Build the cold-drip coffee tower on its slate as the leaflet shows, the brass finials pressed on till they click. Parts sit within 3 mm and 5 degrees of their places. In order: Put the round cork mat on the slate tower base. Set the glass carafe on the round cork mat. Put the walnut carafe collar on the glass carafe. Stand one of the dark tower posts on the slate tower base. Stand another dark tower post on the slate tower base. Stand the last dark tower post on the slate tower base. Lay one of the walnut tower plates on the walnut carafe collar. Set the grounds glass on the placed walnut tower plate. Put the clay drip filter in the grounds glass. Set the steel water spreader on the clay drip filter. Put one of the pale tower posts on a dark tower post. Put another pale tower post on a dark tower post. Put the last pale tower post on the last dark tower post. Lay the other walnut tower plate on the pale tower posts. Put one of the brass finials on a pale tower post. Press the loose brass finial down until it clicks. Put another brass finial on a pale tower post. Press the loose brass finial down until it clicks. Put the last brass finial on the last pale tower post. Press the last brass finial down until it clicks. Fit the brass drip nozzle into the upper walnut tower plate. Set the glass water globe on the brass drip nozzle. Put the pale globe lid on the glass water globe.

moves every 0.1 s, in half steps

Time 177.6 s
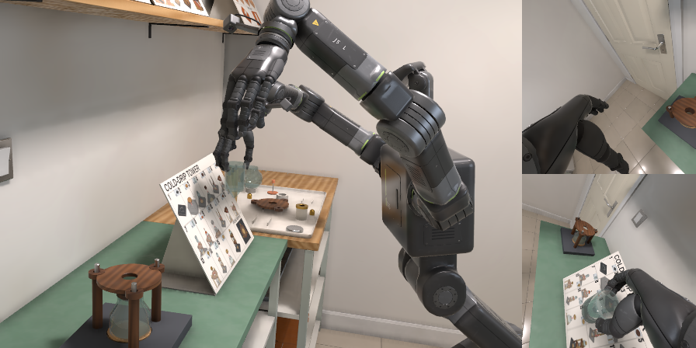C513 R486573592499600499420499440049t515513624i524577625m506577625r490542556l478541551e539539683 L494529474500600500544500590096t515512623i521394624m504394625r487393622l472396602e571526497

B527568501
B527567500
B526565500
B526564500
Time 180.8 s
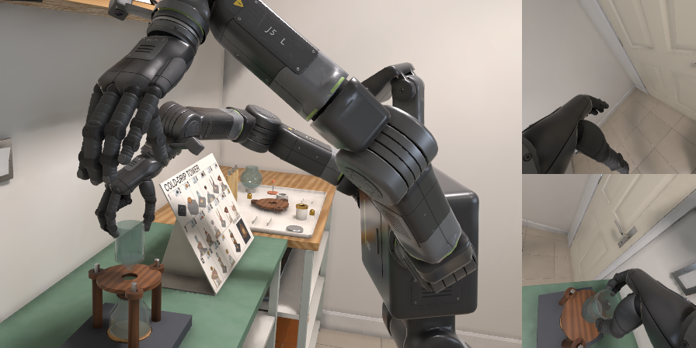C513 R443584494499600499420499440049t515513624i524577625m506577625r490542556l478541551e501545578 L465529396500600500544500590096t515512623i521394624m504394625r487393622l472396602e541526414

R501508503499500502500
hold
hold
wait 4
R502496505
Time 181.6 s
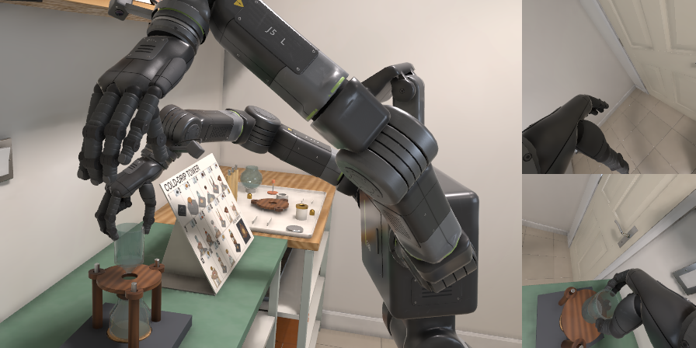C513 R442585494499600499420498440049t515513624i524577625m506577625r490542556l478541551e501546579 L465529396500600500544500590096t515512623i521394624m504394625r487393622l472396602e541526414

hold
hold
R503498503
hold
hold
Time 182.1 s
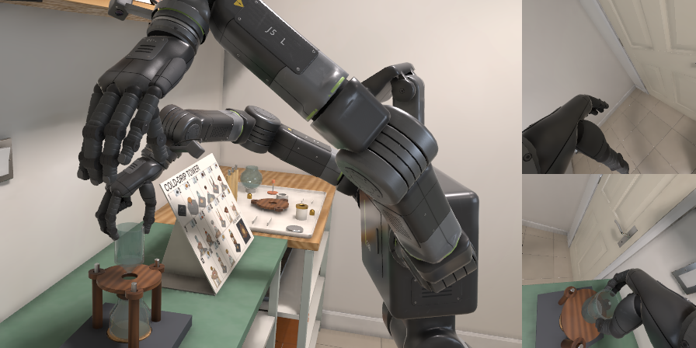C513 R442585494498600499420498440049t515513624i524577625m506577625r490542556l478541551e501546579 L465529396500600500544500590096t515512623i521394624m504394625r487393622l472396602e541526414

hold
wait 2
R504498501
R506500500
R506504500
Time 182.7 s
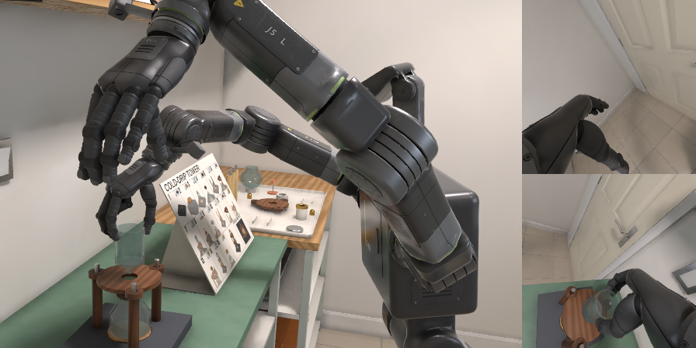C513 R443586494498600499420498440049t515513624i524577625m506577625r490542556l478541551e501546579 L465529396500600500544500590096t515512623i521394624m504394625r487393622l472396602e541526414

R504506501
R504506501
R503504503
R501504503
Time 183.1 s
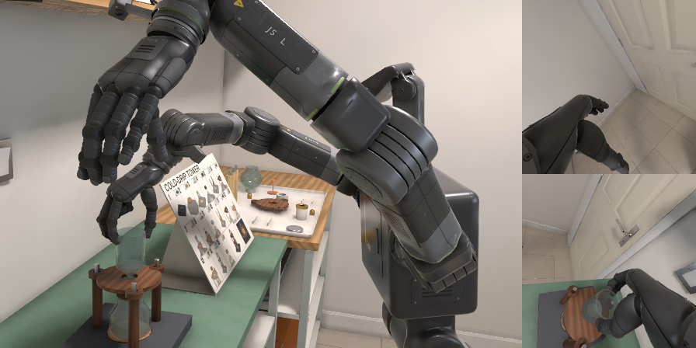C513 R443587494499600499420498440049t515513624i524577625m506577625r490542556l478541551e501547580 L465529396500600500544500590096t515512623i521394624m504394625r487393622l472396602e541526414

R501506503
R502508501
R503508503
R503506503
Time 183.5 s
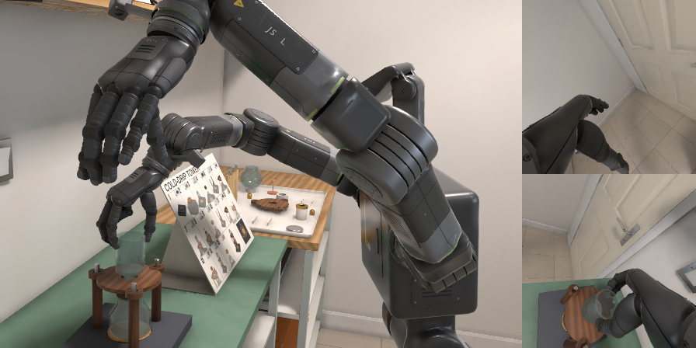C513 R443590494499600499420498440049t515513624i524577625m506577625r490542556l478541551e500548580 L465529396500600500544500590096t515512623i521394624m504394625r487393622l472396602e541526414

R503506503
R502508501
R502508501
R504506501
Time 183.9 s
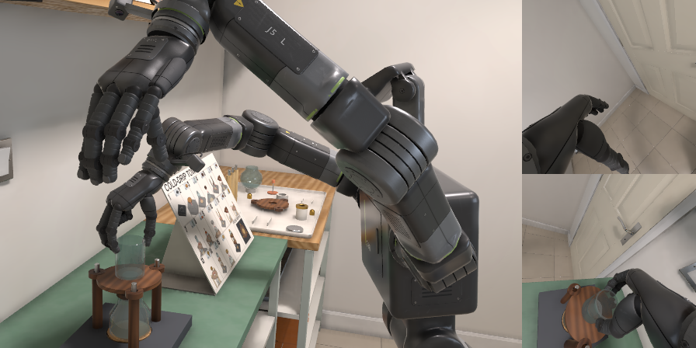C513 R443592494498600499420498440049t515513624i524577625m506577625r490542556l478541551e500549580 L465529396500600500544500590096t515512623i521394624m504394625r487393622l472396602e541526414

R503504503
hold
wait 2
Rt500509499i500496499m500495499
Rt499500500i500499500m500499500
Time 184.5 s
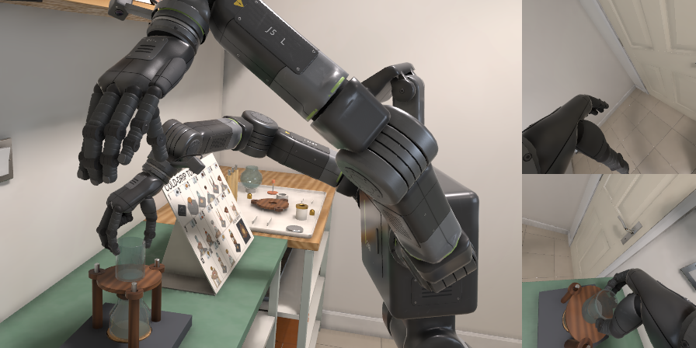C513 R443592494498600499420498440050t515513624i524577625m506577625r490542556l478541551e500549580 L465529396500600500544500590096t515512623i521394624m504394625r487393622l472396602e541526414

Rt500499500i500501500m500501500
Rt500499500i500502500m500502500
Rt500499500i500503500m500502500
Rt500498500i500503500m500503500
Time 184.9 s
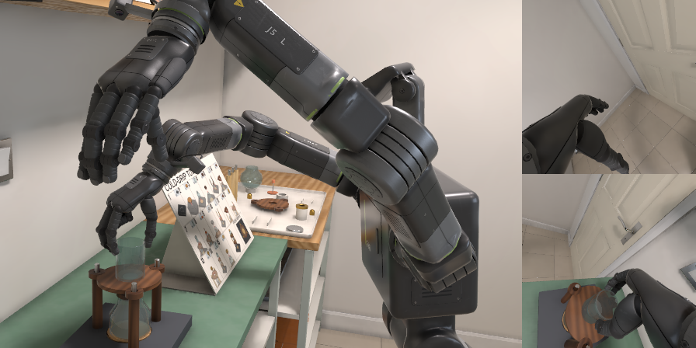C513 R443592494498600499420498440054t514510624i524580625m506579626r490542556l478541551e500549580 L465529396500600500544500590096t515512623i521394624m504394625r487393622l472396602e541526414

Rt500496500i500506500m500507500r500500503l500499502
Rt501498500m500506500r500499504l501497503
R501496503i500503500r500497504l501498505
R501486503r500499505
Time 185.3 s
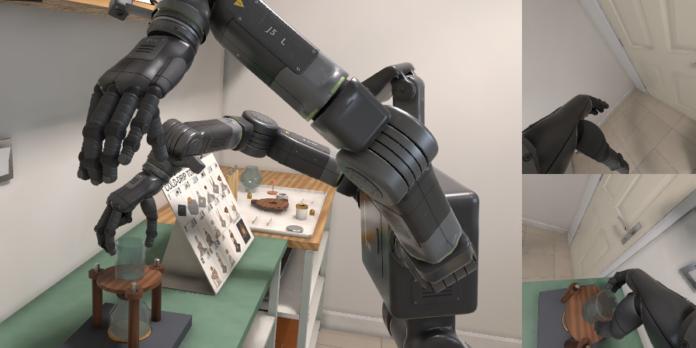C513 R443592494498600499420498440063t515508624i524585625m507586626r490541560l479539555e500549580 L465529396500600500544500590096t515512623i521394624m504394625r487393622l472396602e541526414

R504476501r500500504l500500503
R504466501r500501503
R504462501r500500502l500500502
R501470503m500499500r500500502
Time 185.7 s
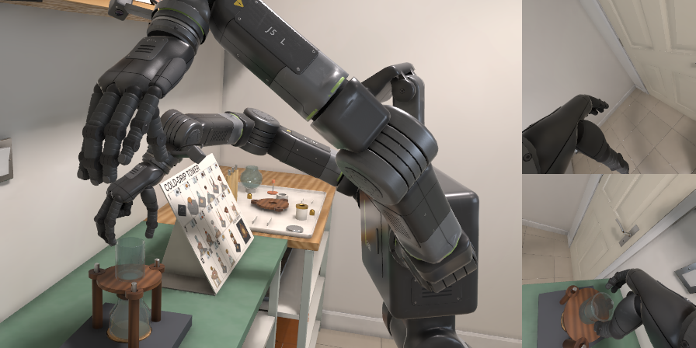C513 R443587494499600499420498440063t515508624i524585625m507586626r490540564l478539558e500547579 L465529396500600500544500590096t515512623i521394624m504394625r487393622l472396602e541526414

R501480503l500500502
hold
hold
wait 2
Rt499497501i498505501m499491497
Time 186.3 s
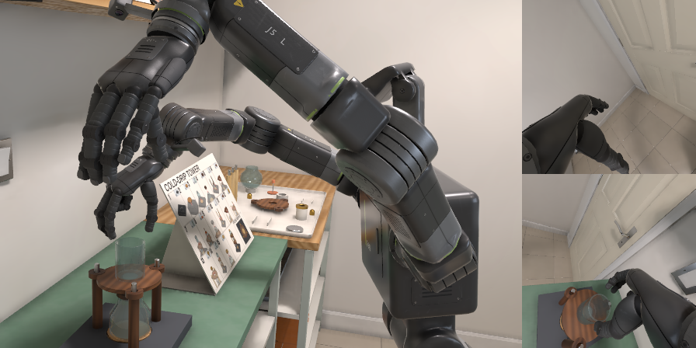C513 R443584494499600499420498440062t515508624i524585625m507585626r490540566l478539560e501546579 L465529396500600500544500590096t515512623i521394624m504394625r487393622l472396602e541526414

Rt500490501i496512501m498476485
Rt500484499i494517499m499462464
Rt501484498i494514497m501471457
Rt500490498i495507498m501486471
